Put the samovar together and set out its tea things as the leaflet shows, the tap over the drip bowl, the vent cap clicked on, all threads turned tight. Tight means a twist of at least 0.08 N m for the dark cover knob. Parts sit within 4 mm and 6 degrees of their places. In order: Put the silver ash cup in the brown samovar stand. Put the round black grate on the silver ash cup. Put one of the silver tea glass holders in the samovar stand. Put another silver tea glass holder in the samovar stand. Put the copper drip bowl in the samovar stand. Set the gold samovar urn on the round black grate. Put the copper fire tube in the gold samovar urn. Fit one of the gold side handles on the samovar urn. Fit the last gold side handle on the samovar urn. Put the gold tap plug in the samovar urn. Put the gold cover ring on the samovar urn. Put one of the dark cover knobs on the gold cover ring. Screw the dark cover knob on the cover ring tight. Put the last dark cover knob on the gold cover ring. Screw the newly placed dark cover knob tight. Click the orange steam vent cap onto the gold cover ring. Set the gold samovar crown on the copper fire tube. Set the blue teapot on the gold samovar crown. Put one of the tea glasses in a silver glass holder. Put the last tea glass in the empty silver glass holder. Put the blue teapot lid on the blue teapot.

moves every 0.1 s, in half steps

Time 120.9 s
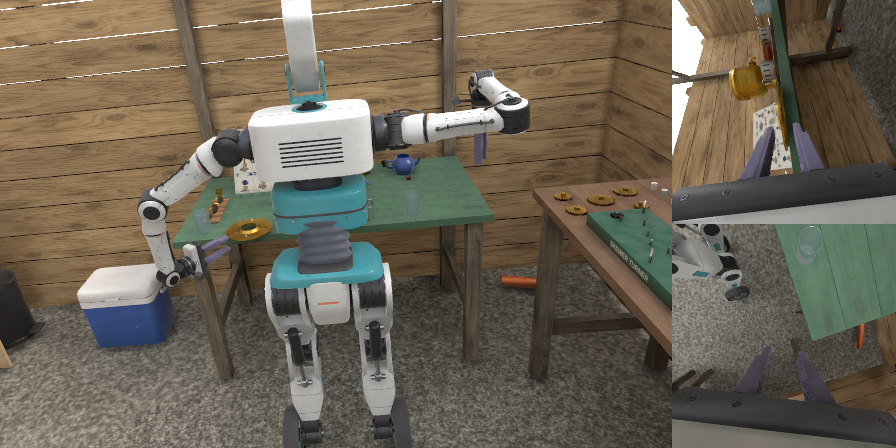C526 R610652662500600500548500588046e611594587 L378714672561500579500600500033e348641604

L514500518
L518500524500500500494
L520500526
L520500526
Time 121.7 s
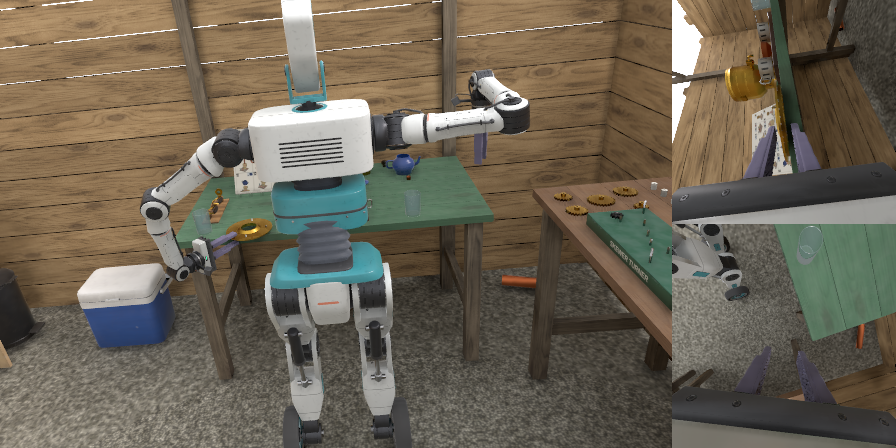C526 R610652662500600500548500588046e611594587 L384714680561500579500600500027e349642606

L500500500500500500473
hold
hold
hold
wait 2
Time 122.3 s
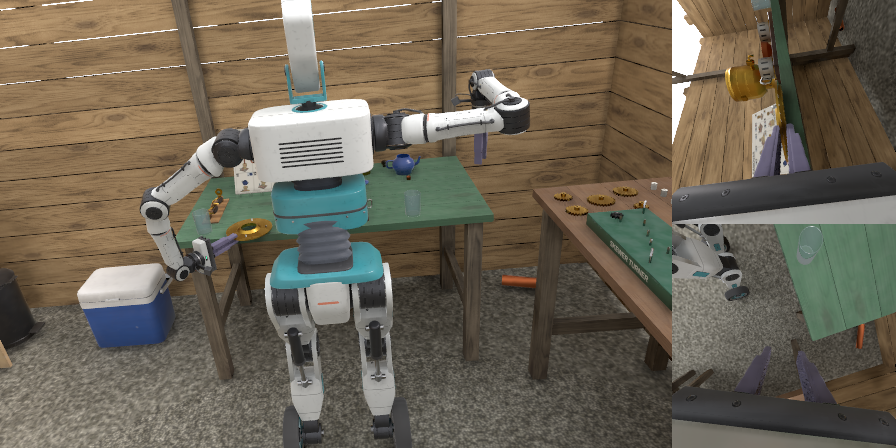C526 R610652662500600500548500588046e611594587 L384714680561500579500600500011e349642606

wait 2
L500498500
L500494500
L500486500
L500478500
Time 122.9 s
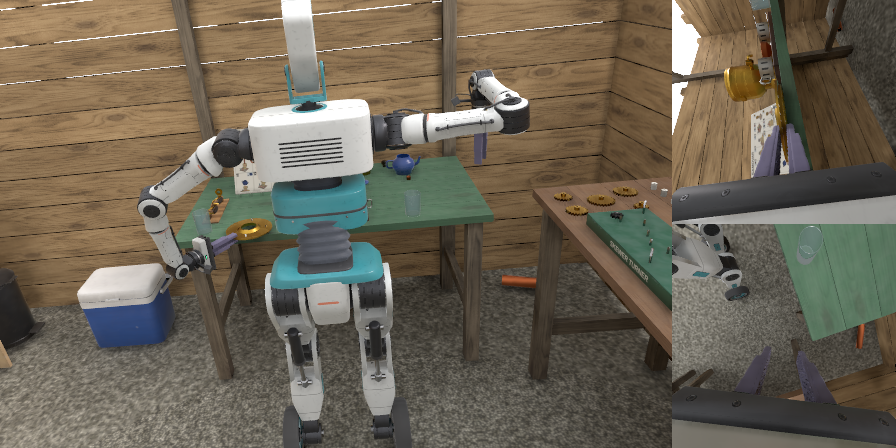C526 R610652662500600500548500588046e611594587 L384713680561502579499600498011e348640606

L500472500
L500474500
L502480500
L502486500
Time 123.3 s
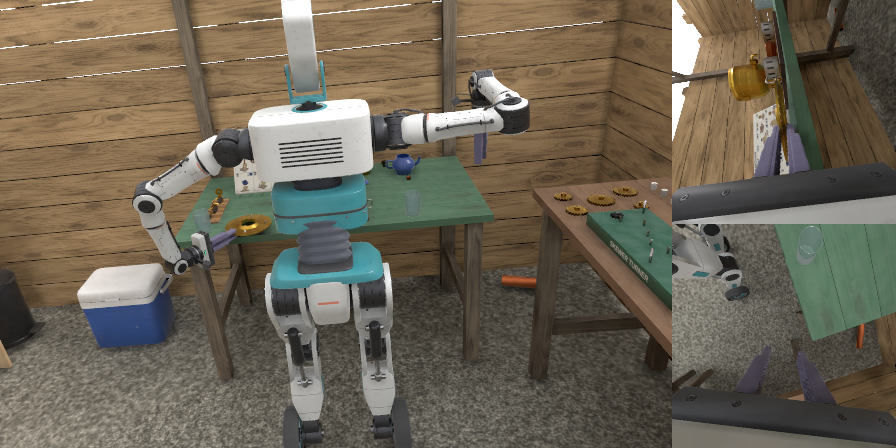C526 R610652662500600500548500588046e611594587 L384708680561502579499600499011e345635605

L500492500504500498500
hold
L500496500504500496500
hold
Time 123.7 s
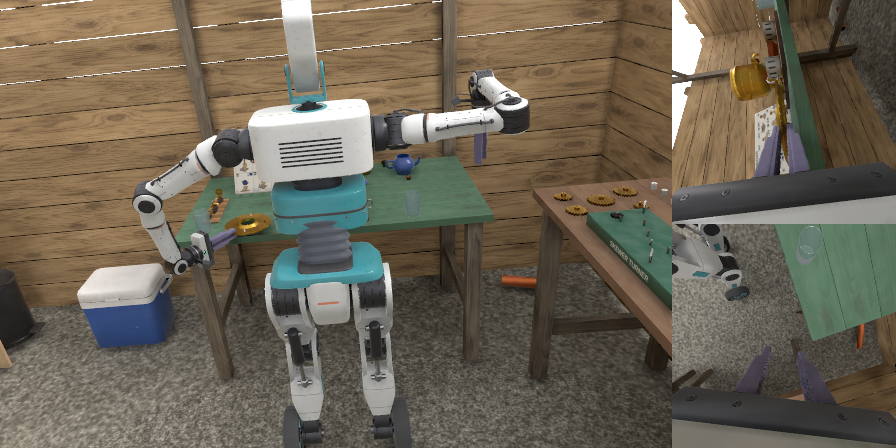C526 R610652662500600500548500588046e611594587 L384708680561500579500600500011e345635605

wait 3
L502496500
L502496502
hold
L500496500
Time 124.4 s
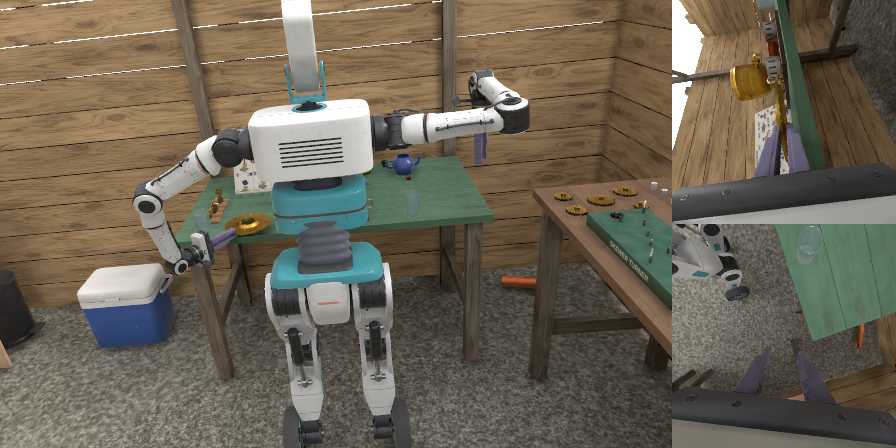C526 R610652662500600500548500588046e611594587 L384708680561500579500600500011e346636605

hold
hold
L502490504504500496500
L502482508506502496500
L504468516510502494500
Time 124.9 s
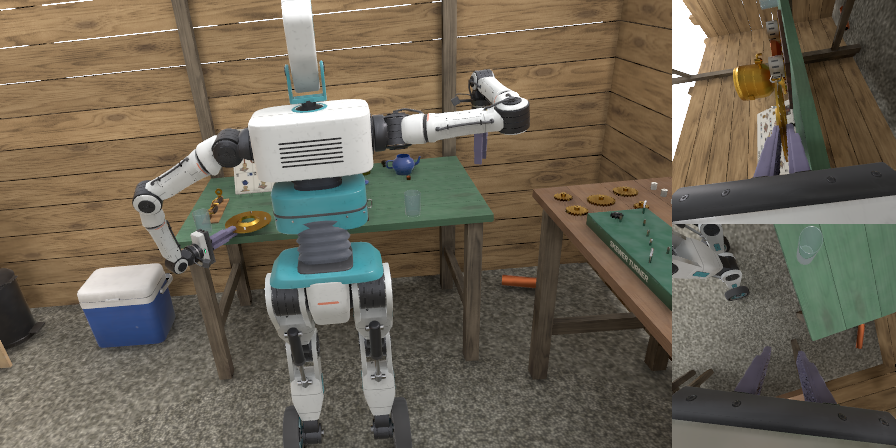C526 R610652662500600500548500588046e611594587 L384706681562499579501600501011e345635605

L506454522512502492500
L508438530514502488500
L510426536518504486500
L512414542520506484500
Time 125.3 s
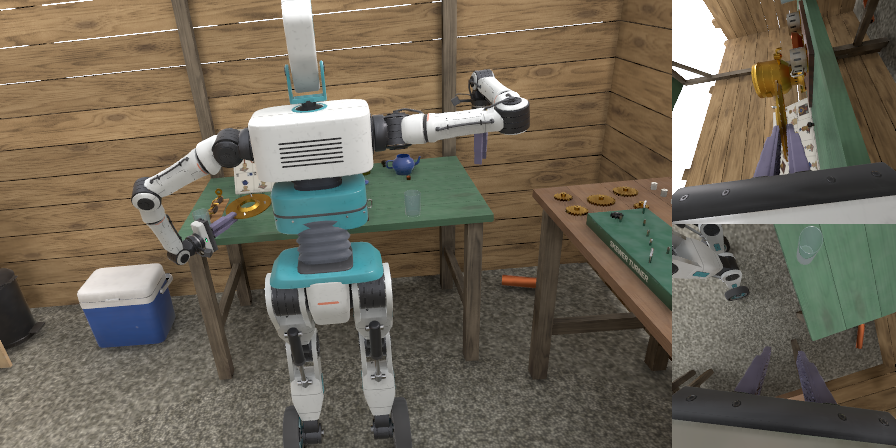C526 R610652662500600500548500588046e611594587 L387692688563485576509599511011e344633607

L512408546520508482500
L512404546520508482500
L514406544520508484500
L512406546518510484500
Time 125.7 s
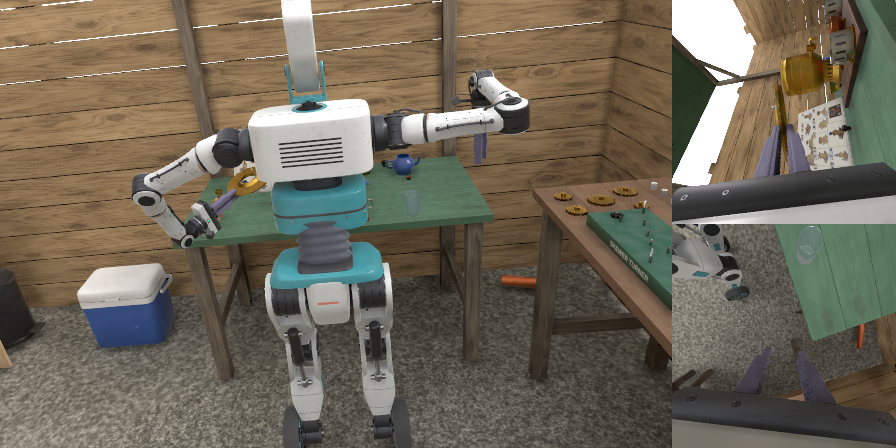C526 R610652662500600500548500588046e611594587 L389674697565470570520595522011e344631610

L514406546516512484500
L514408546514512486500e500484524
L512408544512512488500
L512410544508512490500
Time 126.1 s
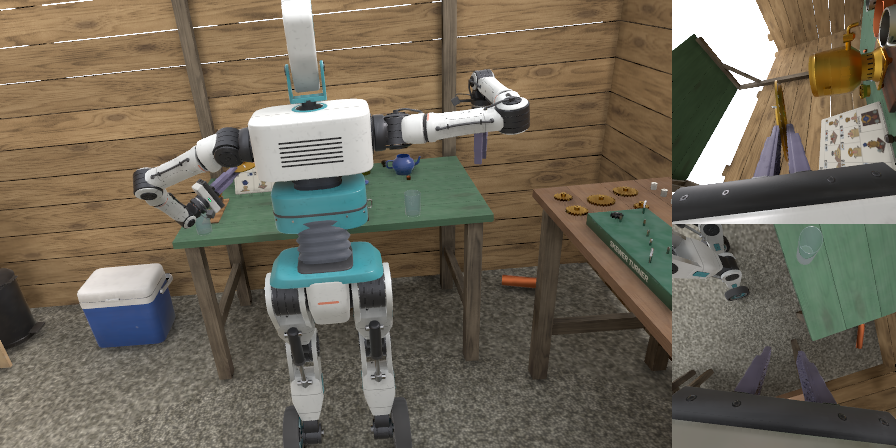C526 R610652662500600500548500588046e611593587 L392652708568457559532590528011e344628615

L514412546506512494500
L514412546502510498500
L512412546500508500500
L512414546496506504500
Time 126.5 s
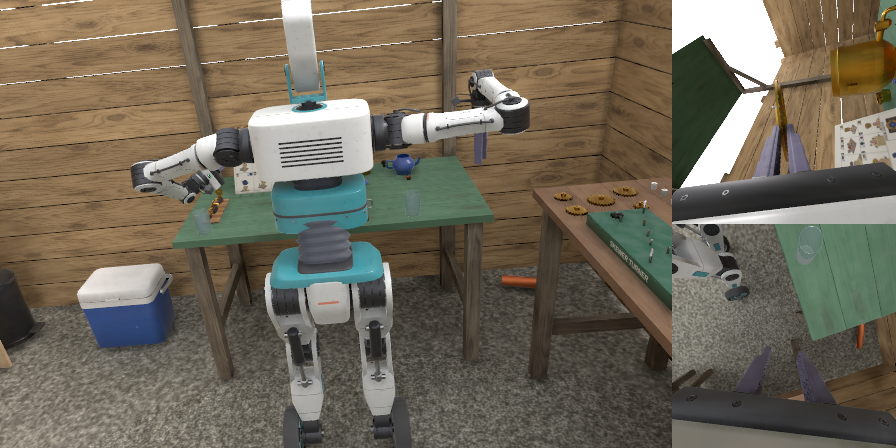C526 R610652662500600500548500588046e611593587 L395634719573458554533591525011e342623618

L513416548494502508500
L510422546492498512500
L510432542492496512500
L506444534494496508500
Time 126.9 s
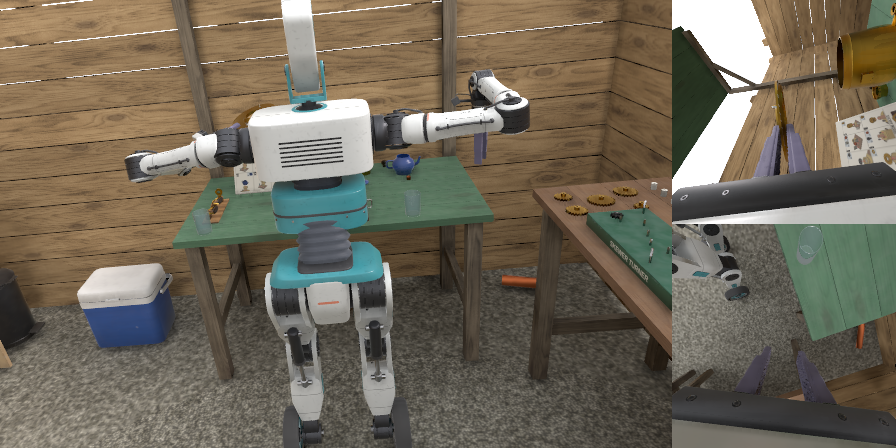C526 R610652662500600500548500588046e611593587 L397618728576470558523596518011e341615618

L504456528496496506500
L504470520496496504500
L502480510498496502500
L500490504
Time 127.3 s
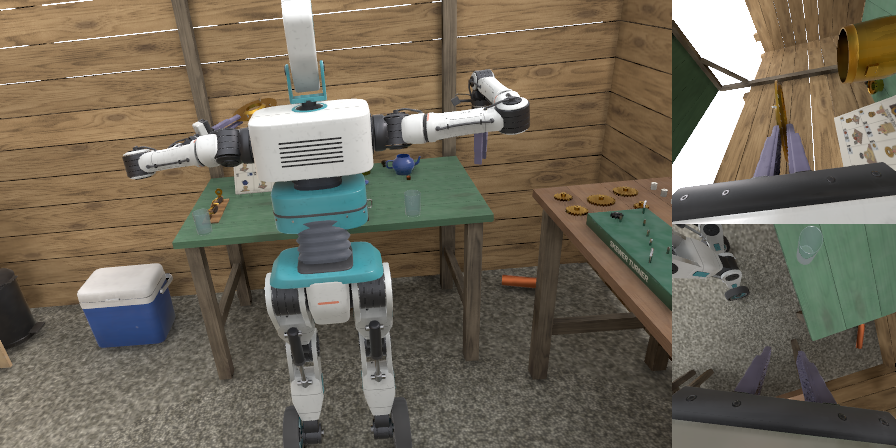C526 R610652662500600500548500588046e611593587 L398613732576476561519597515011e340612618

hold
hold
hold
hold
B501500496
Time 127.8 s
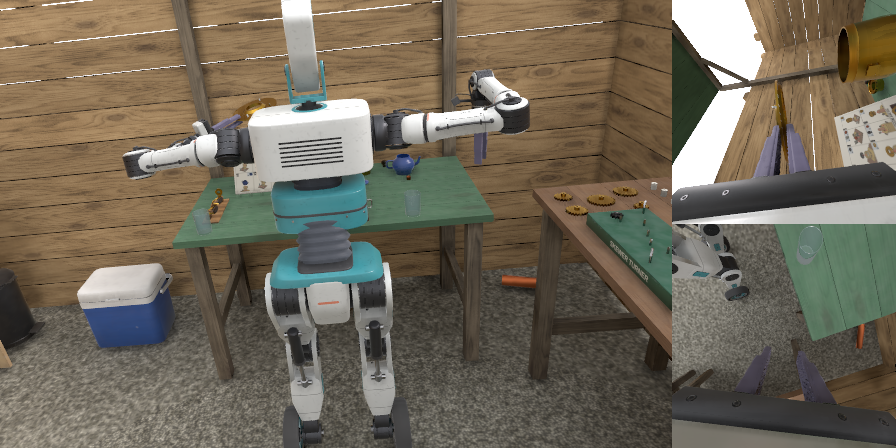C526 R610652662500600500548500588046e611593587 L398613732576476561519597515011e340612618

B501500489
L502496500 B501500481
B501500474
R500500496 B502500467
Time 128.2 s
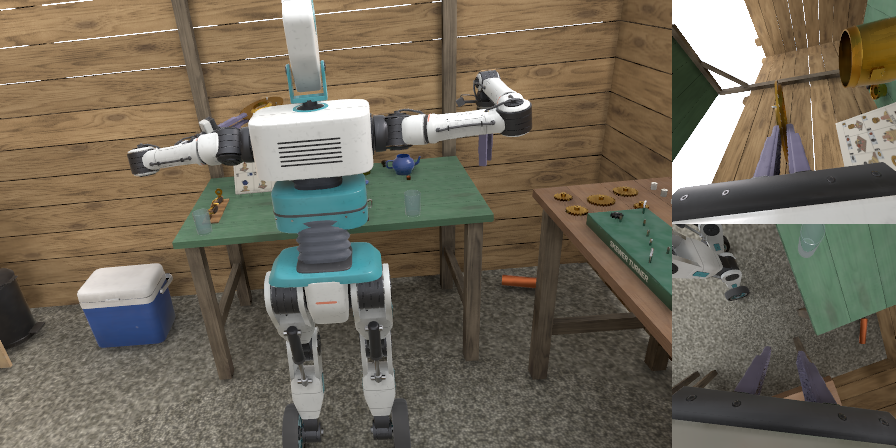C526 R614652655500600500552500585046e611593581 L405613736579476557519597514011e342612626

L502498500 B503500460
B503500453
R502500500 L502496500 B503500446
R502500498 L502496500 B503500441
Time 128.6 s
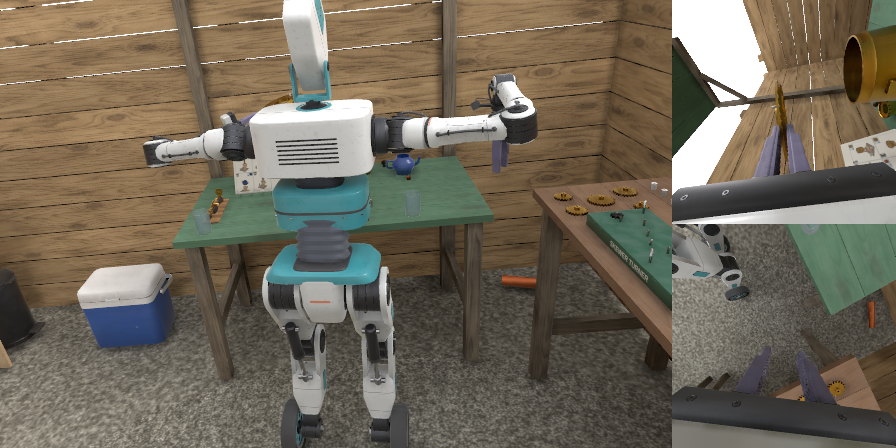C526 R621652636500600500564500577046e608593563 L427613746586476545521597511011e348612645

L502496500 B504500436
B504499431
B505499427
L502496498 B505500424
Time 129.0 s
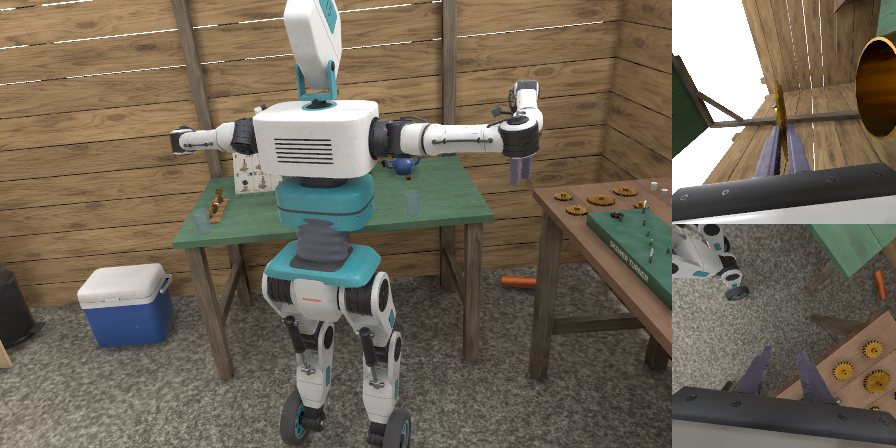C526 R628652607500600500578500562046e600593537 L461613755593476526523597507011e363612672

R500500498 B505500421
B504500419
B505500417
B505499417
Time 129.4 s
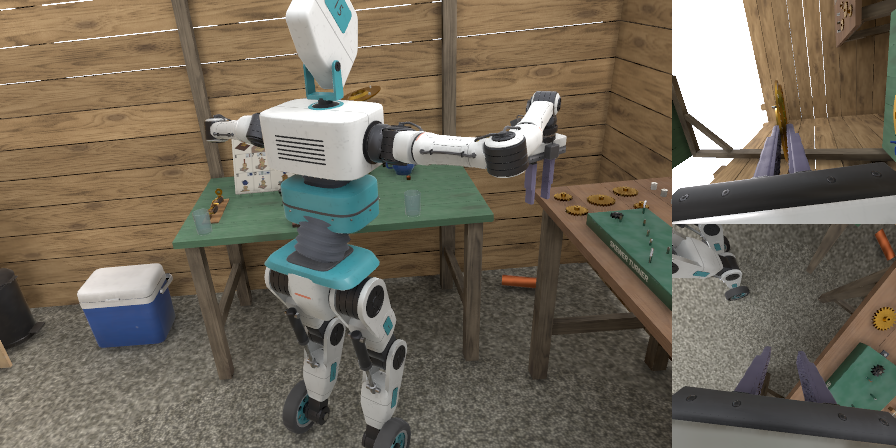C526 R627652571500600500591500541046e583593511 L502613755597476503524597501011e386613700

B505499417
B505500418
B505500420
B505500422
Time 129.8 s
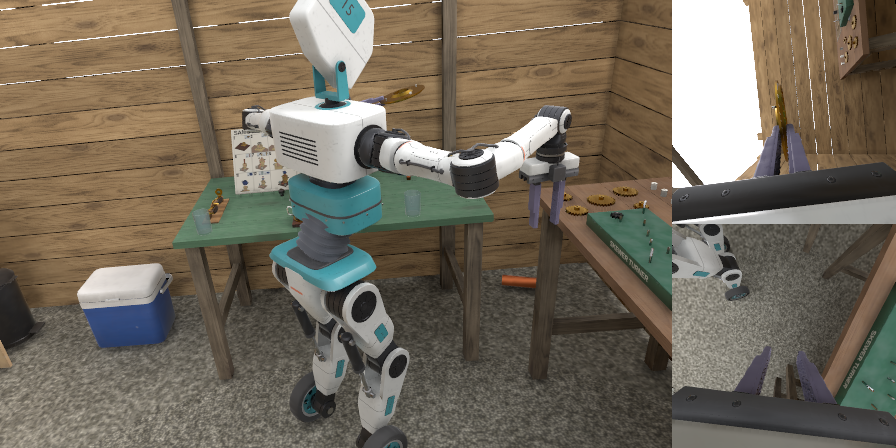C526 R620652540500600500598500520046e560593489 L538613748595476481524597496011e417613721

B504499425
B504499429
B504500433
R500500500 L498496500500500498500 B504500438
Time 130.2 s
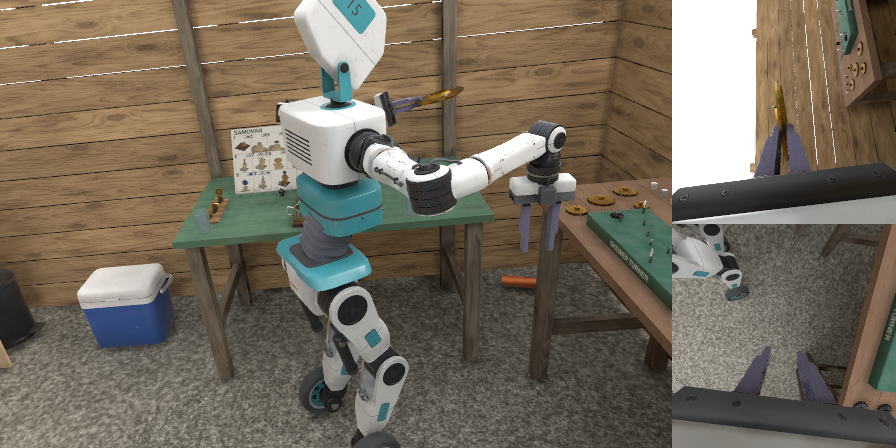C526 R603652508500600500600500495046e536593474 L575613729588476458522597490011e447613732

B503500444
B503500450
R500500500 B503500455
B502500462
